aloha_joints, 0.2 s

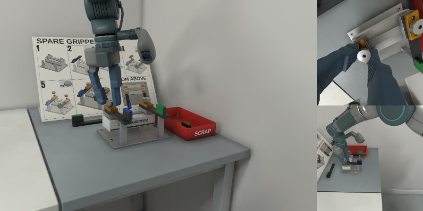R joints 27 63 61 -8 57 -167, 651 -351 103, -7 -10 -99, -57 -81 12, 24. Torso joints 301. Base. Camera -23 -195 280, 89 -38 -26, -39 -92 3
[0.474, 1.094, 1.069, -0.139, 0.993, -2.922, 0.26, 0.301, 0.000, 0.000, 0.000]

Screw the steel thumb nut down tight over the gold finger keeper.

[0.475, 1.099, 1.057, -0.135, 1.011, -2.838, 0.00, 0.301, 0.000, 0.000, 0.000]
